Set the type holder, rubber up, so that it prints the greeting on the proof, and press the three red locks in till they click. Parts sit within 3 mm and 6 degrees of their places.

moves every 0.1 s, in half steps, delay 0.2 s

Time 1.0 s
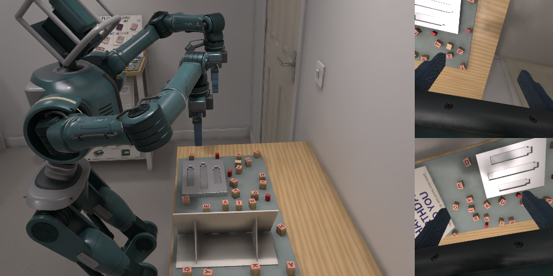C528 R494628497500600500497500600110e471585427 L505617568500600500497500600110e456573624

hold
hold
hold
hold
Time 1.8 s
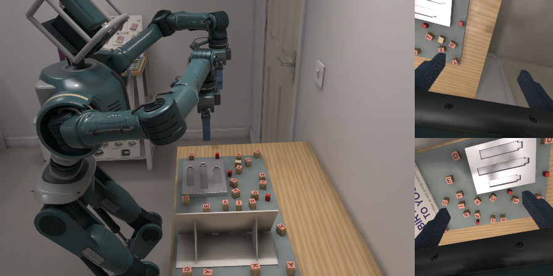C528 R496628500500600500496500600110e474585430 L507617571500600500496500600110e457573626

R538524461502552499460 L516540458500510500460
R553534447501572497460 L521558441500514500460
R565542436499586498460 L525568432500518500460
R570548431499596498460e487516475 L527574427500520500460
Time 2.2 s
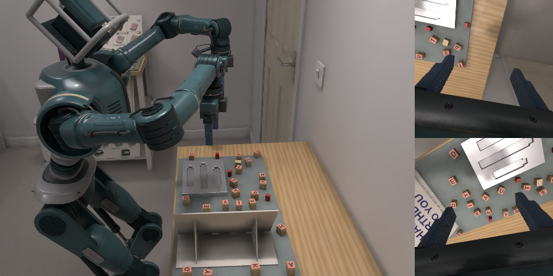C528 R504633493501600500533499594082e472588425 L510626563499600500503500600077e463576621

R570552431498598496462e490514481 L527578424499518498463
R570550431498598496500 L527580427499518498500
R569554429498600496500 L525584428500520500500
R567558430498598496500 L524584430500520500500e532540433
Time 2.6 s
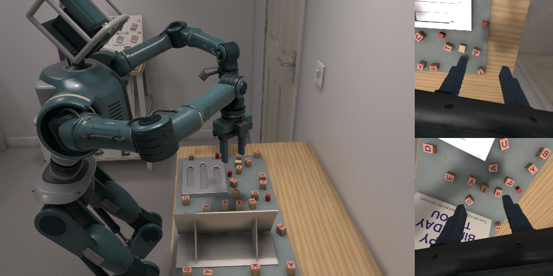C528 R519643477502600498588499547046e470592421 L516643547499600500518500598041e473583608

R566562433496600497500 L524586430499520498500e529542430
R563562435496598497500 L524584435499518498500
R564562437496598497500 L522576443499516498500
R562564437497598499500 L518562454499514498500
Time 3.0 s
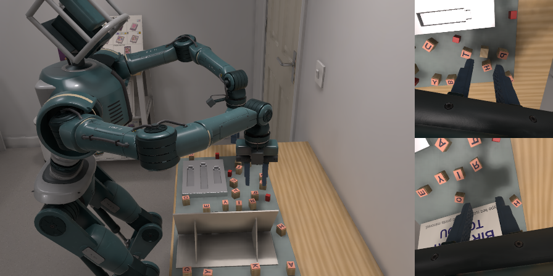C528 R534657462501600495596498474035e472598422 L521661531499600500532500595031e480593592

R555558446497588499500 L512540471499510498500
R544546459497568499500 L506522486
R527528474497544499500 L502508495499502498500
R514514488499524498500
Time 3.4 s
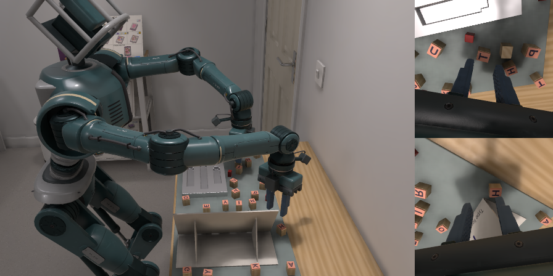C528 R546669450497600494560497420035e477605429 L524671524500600500539500592031e481600584

R507506496499510498500
hold
hold
hold
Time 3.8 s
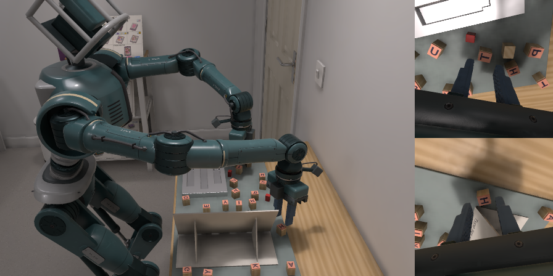C528 R548671448497600494551496414035e478606431 L524671524500600500540500592031e481600584

L498514501500502500500
L496530502
L496540502501502502500
L498538501
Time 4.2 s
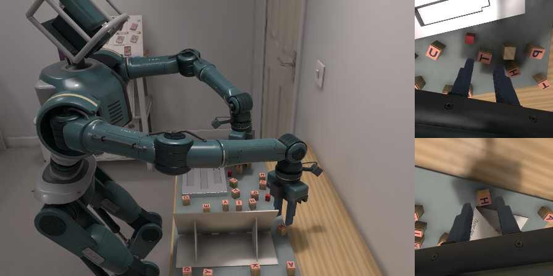C528 R548671448497600494551496414035e478606431 L523675524500600500541500591031e482602584

L498530501
L500520500499500498469
L500510500
hold
